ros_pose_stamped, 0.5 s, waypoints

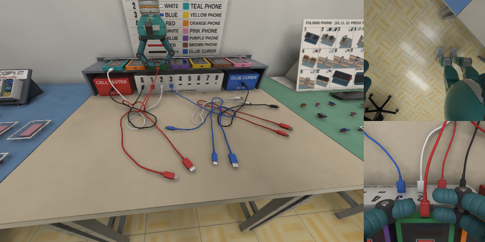R 568 -342 125, -2 -1 -100, 62 78 -2, 18, tips 0 -18 130, 12 17 131, -12 16 130. L 346 331 491, 0 0 -100, 0 -100 0, 126, tips 0 75 145, 12 -74 147, -12 -74 147. Base. Head -46 39. Camera 168 -61 254, 54 -56 -63, -72 -70 0
right_pose: {position: {x: 0.5678, y: -0.3425, z: 0.1251}, orientation: {x: -0.329, y: -0.944, z: 0.008, w: 0.007}}
right_gripper: {position: 0.0176}
right_thumb: {thumb_x: 0.0000, thumb_y: -0.0182, thumb_z: 0.1297}
right_index: {index_x: 0.0115, index_y: 0.0165, index_z: 0.1306}
right_middle: {middle_x: -0.0115, middle_y: 0.0165, middle_z: 0.1304}
left_pose: {position: {x: 0.3461, y: 0.3306, z: 0.4905}, orientation: {x: -1.000, y: 0.000, z: 0.000, w: 0.001}}
left_gripper: {position: 0.1261}
left_thumb: {thumb_x: 0.0000, thumb_y: 0.0751, thumb_z: 0.1454}
left_index: {index_x: 0.0115, index_y: -0.0741, index_z: 0.1465}
left_middle: {middle_x: -0.0115, middle_y: -0.0741, middle_z: 0.1465}
base: {forward: 0.0000, left: 0.0000, turn_left: 0.000}
head: {pan: -0.800, tilt: 0.682}

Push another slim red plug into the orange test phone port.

right_pose: {position: {x: 0.4764, y: -0.2759, z: 0.1317}, orientation: {x: -0.540, y: -0.842, z: 0.006, w: 0.008}}
right_gripper: {position: 0.0218}
right_thumb: {thumb_x: 0.0000, thumb_y: -0.0195, thumb_z: 0.1295}
right_index: {index_x: 0.0115, index_y: 0.0183, index_z: 0.1305}
right_middle: {middle_x: -0.0115, middle_y: 0.0190, middle_z: 0.1302}
left_pose: {position: {x: 0.3460, y: 0.3305, z: 0.4903}, orientation: {x: -1.000, y: 0.000, z: 0.000, w: 0.001}}
base: {forward: -0.0001, left: 0.0001, turn_left: 0.000}
head: {pan: -0.798, tilt: 0.682}
